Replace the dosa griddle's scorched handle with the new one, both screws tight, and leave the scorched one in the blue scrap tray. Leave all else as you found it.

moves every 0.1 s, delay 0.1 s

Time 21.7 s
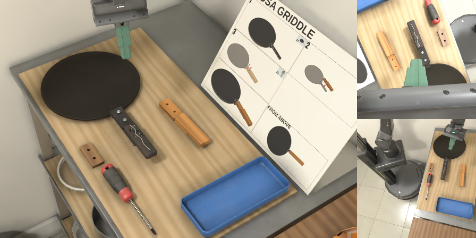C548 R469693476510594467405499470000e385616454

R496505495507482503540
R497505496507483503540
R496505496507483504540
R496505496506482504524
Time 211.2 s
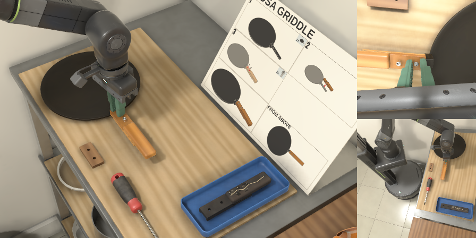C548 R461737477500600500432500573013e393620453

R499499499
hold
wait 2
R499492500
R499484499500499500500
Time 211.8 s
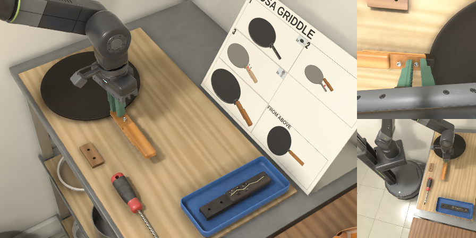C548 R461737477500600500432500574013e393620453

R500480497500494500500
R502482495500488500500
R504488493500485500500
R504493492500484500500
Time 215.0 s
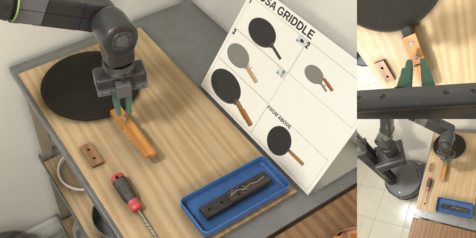C548 R466730470500600500596500530013e393618448

hold
R498499500500501500500
R499500500500502500500
R499505500
R499510499
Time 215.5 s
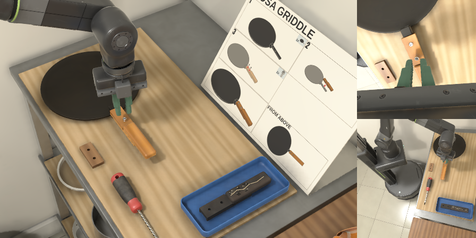C548 R466730470500600500596500528013e393618448

R499512499
R499511500
R498508500
R498506500
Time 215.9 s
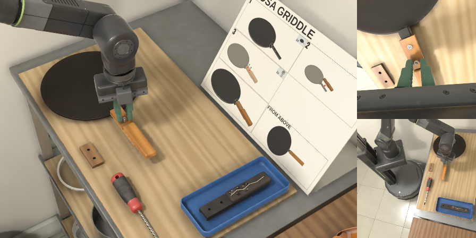C548 R466735470500600500596500528013e395620450

hold
hold
R499499500500500500487
hold
hold
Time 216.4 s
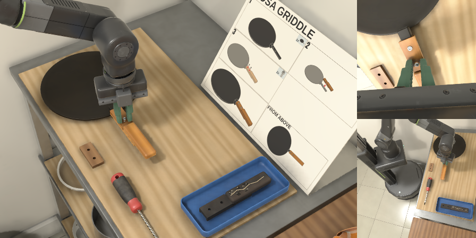C548 R466736470499600500596500528013e396620450

hold
hold
hold
hold
hold
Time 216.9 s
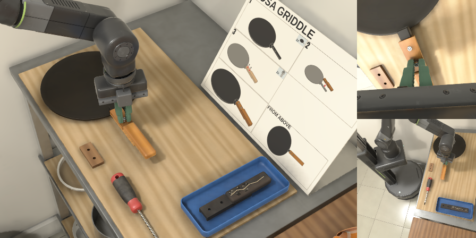C548 R466736470500600500596500528008e396620450

R499500499500504500500
R499500499500522500500
R499500499500541500500
R499500499500550500500
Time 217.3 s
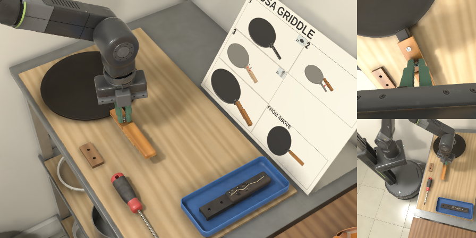C548 R466736470500600500599500515008e396620450

R499500499500552500500
R499500499500553500500
R499500499500553500500
R499500499500553500500
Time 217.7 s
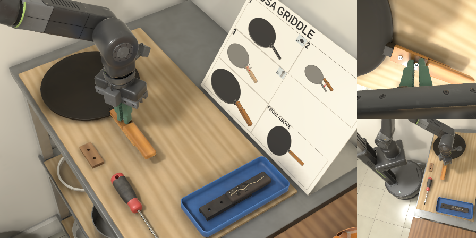C548 R466736470500600501582500443008e396620450

R499500500500553501500
R499500500500553501500
R499500500500553500500
R499500499500553500500
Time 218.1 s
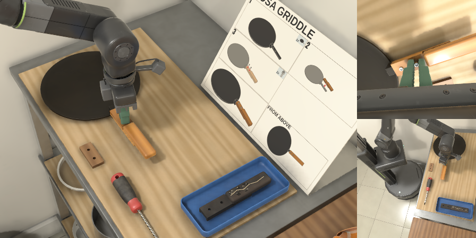C548 R466736470499600500518501402008e396620450

R499500499500549500510
R499500500500531500506
R499500500500512500500
hold
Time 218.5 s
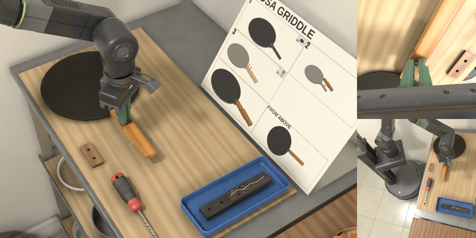C548 R466736470500600501455500411008e396620450

R499498499
R498495499
R498493500500496500500
R499495500500479500500
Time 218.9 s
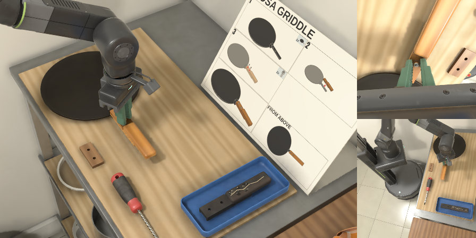C548 R466736470500600501454500411014e395620450

R499498500500460499500
R499499500500451499500
R499499500500449500500
R499499500500449500500
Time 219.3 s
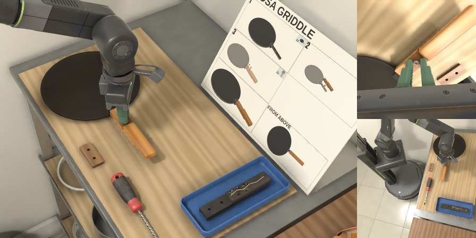C548 R466735470500600500500500400014e395620450

R499499499500450500500
R498499500500450499500
R499499500500449499500
R499499500500449500500
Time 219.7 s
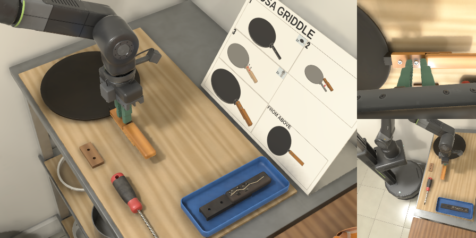C548 R466735470500600500567500426014e395620450

R499499499500449500500
R499500499500449500500
R498499500500449499500
R499499500500449499500
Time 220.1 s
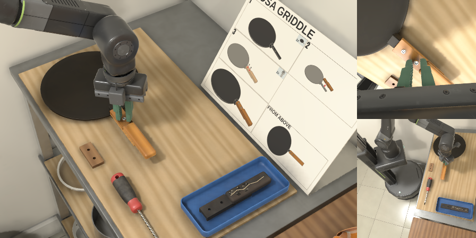C548 R466735470499600500600501492014e395620450

R499499500500449500500
R499499500500450500500
R499500500500452500500
R498501499500462500500
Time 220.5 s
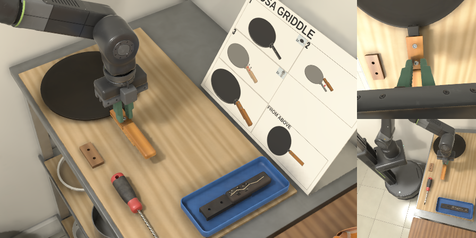C548 R466735470499600500578500562014e395620450

R498503499500474500500
R499503500500487499500
R499502500
hold
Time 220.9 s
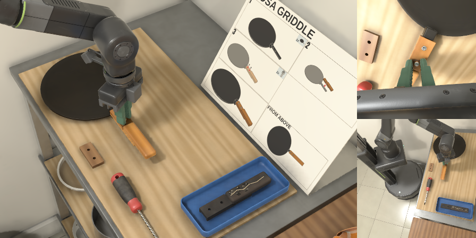C548 R466736470500600500547500588014e396620450

hold
R499499500500500500486
hold
hold
hold
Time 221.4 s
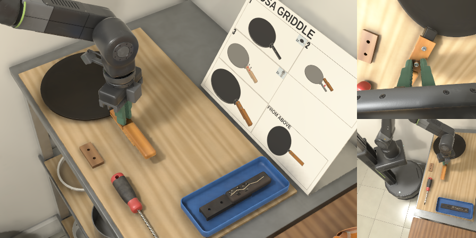C548 R466736470500600500546500589014e396620450

hold
hold
R499500499501504500500
R499500499501523500500
R499500499500543500500
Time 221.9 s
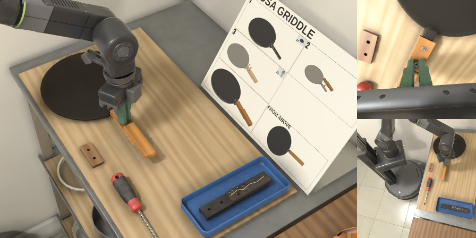C548 R466736470500600500548500588008e396620450

R499499500499553500500
R499499500500554500500
R499499500500555500500
R499499499500555500500
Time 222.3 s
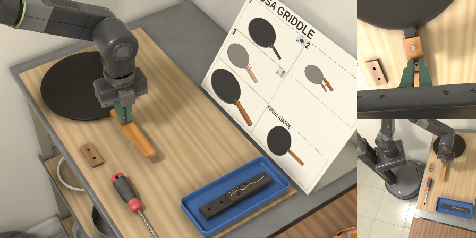C548 R466736470500600500596500526008e396620450

R499499499500555500500
R499499499500555500500
R499499499500555500500
R499499500500555500500
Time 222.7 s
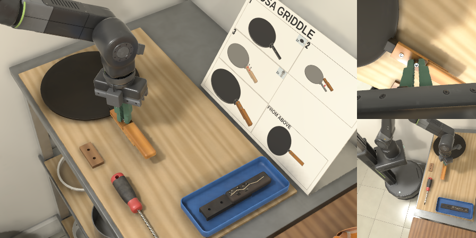C548 R466736470500600500590500457008e396620450

R499499500500555500500
R499499500500555500500
R499499499500555500500
R499499499500555500500
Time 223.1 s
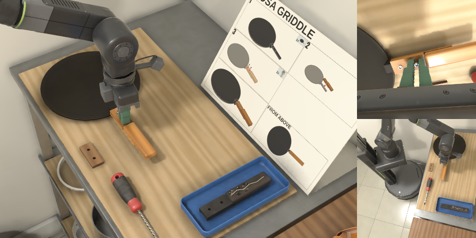C548 R466736470500600500531500405008e396620450

R499499499500555500500
R499499500500554500500
R499499500500554500500
R499499500500555500500
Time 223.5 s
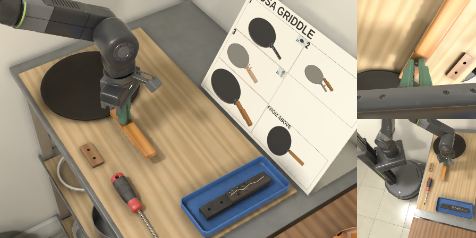C548 R466737470499600500444500417008e396621450

R499499500500555500500
R499499499500553500500
R499499500500541500500
R499499500500526500510
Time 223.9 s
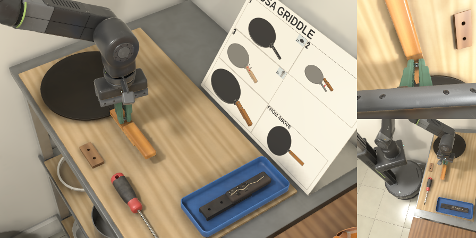C548 R466737470499600500404499472008e396621450

R499499500500513499506
hold
R499499500500500500500
hold
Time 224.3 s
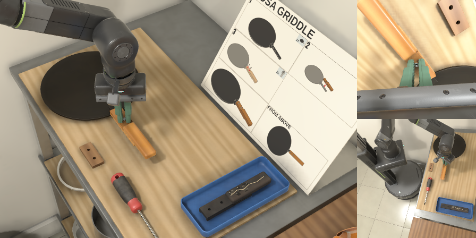C548 R466737470500600500400500497014e396620450

hold
R498499499
hold
hold
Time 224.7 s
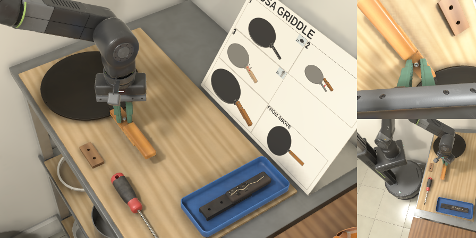C548 R466736470500600500400500496014e396620450

hold
R499496500
R499493500500496500500
R499494500500478500500
R499498500500458500500
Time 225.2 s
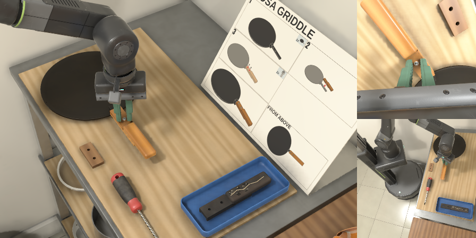C548 R466735470499600500400499490014e395620450

R499500500500447499500
R498499499500445499500
R498499499500445500500
R499499500500445500500
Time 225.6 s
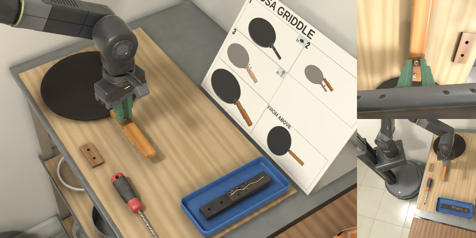C548 R466735470500600500435500424014e395620450

R499499500500445500500
R499499500500445500500
R499499500500445500500
R499499500500445500500
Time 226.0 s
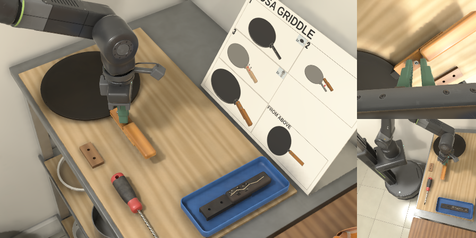C548 R466735470500600500510500400014e395620450

R499499499500445500500
R499499499500445500500
R499499500500445500500
R498499500500445500500
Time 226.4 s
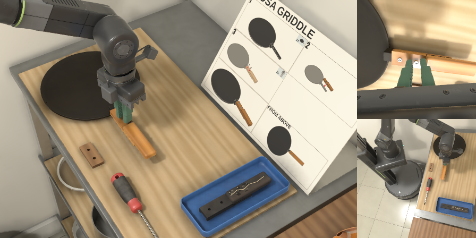C548 R466735470499600500579500439014e395620450

R498500500500446500500
R499500499501446499500
R499499500501445499500
R499498500500445500500
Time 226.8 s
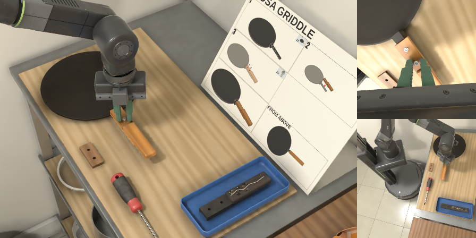C548 R466735470500600501599500514014e395620450

R499499500500445500500
R499500499500447500500
R498501499500459499500
R498503500500474499500
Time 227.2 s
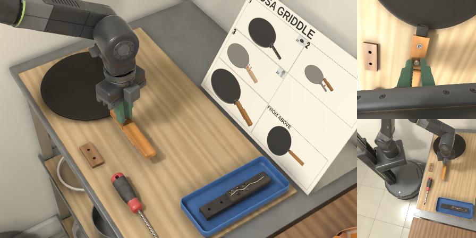C548 R466735470500600500556500583014e395620450

R499503500500488500500
R499502500500496500500
hold
hold
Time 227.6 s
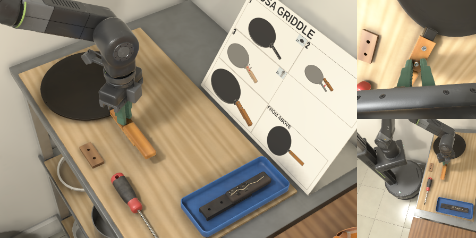C548 R466736470500600500546500589014e396620450

hold
R499500499500500500486
hold
R499499500
hold
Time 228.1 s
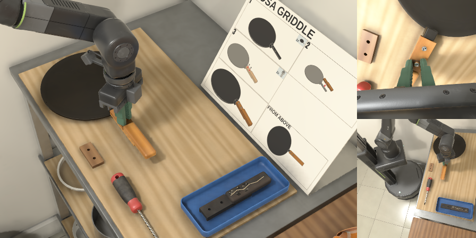C548 R466737470500600500546500589008e396621450

hold
hold
R499499500500512500500
R499499500500534500500
R499498500500549500500
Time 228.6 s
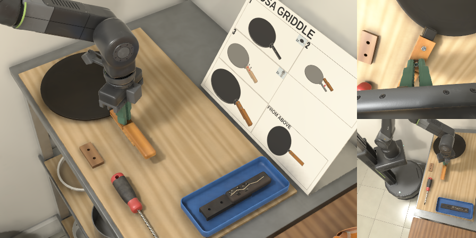C548 R466737470500600500552500585008e396621450

R499498500500554500500
R499498500500555500500
R499498500500555500500
R499498500500555500500
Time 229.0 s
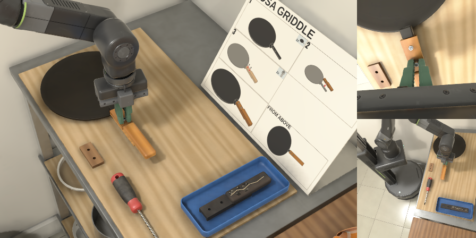C548 R466737470499600500597501526008e396621450

R499498500500555500500
R499498500500555500500
R499498500500555500500
R499498500500555500500
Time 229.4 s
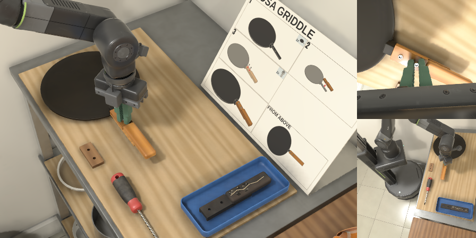C548 R466737470499600500580501440008e396621450

R499498500500555500500
R499498500500555500500
R499498500500555500500
R499498500500555500500
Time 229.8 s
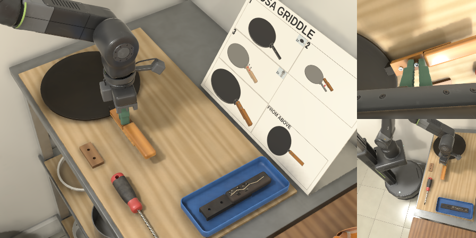C548 R466737470499600500521500402008e396621450

R499498500500555500500
R499498500500555500500
R499498500500554500500
R499498499500554500500
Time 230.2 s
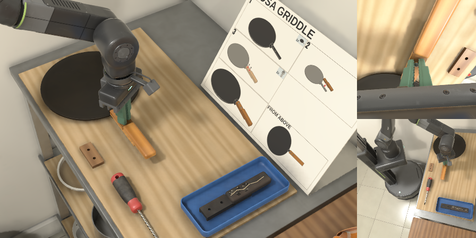C548 R466737470499600500436500423008e396621450

R499498499499555500500
R499498499499548500500
R499498500500533499500
R499498500500519499510
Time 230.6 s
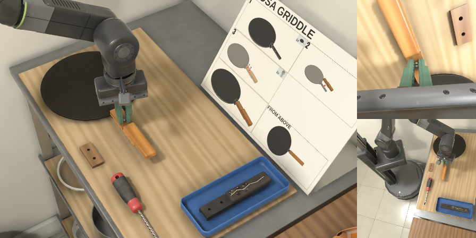C548 R466737470499600500401499485008e396621450

R499498500500508500506
hold
hold
hold
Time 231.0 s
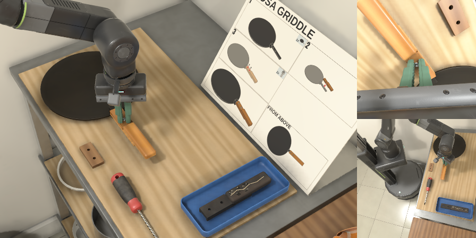C548 R466737470499600500400499496014e396621450

hold
hold
hold
R498498499
R498494499
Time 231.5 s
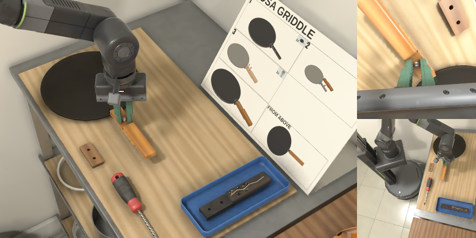C548 R466736470499600500400499496014e396621450

R499493499500488500500
R499496500500467499500
R499499500500451499500
R499499500500445500500
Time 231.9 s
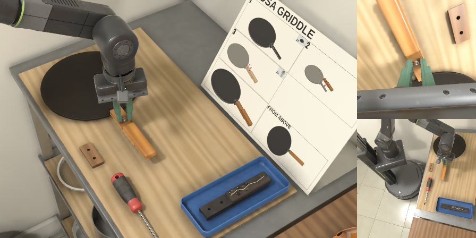C548 R466735470500600500406500465014e395620450

R499499500500445500500
R499499500500445500500
R498499500500445500500
R499499500500445500500
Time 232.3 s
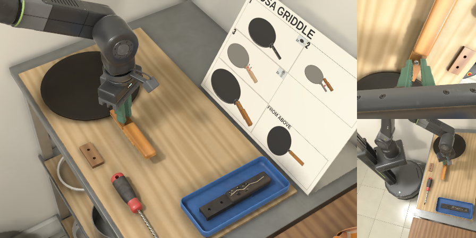C548 R466735470500600500461500408014e395620450

R499500499500445500500
R499499499500445500500
R498499500500445500500
R499499500500446500500
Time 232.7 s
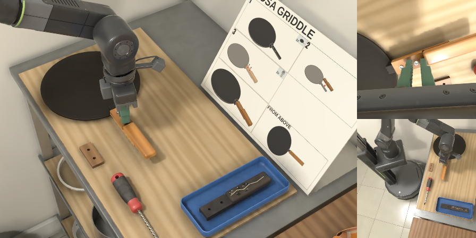C548 R466735470500600500539500408014e395620450

R499499500500446500500
R499499499501445500500
R498499500501445499500
R498499500500445499500
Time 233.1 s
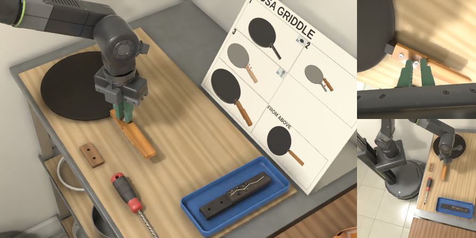C548 R466735470499600501594501465014e395620450

R499499500500445499500
R499499499500445500500
R499499499500445500500
R499499500500445500500
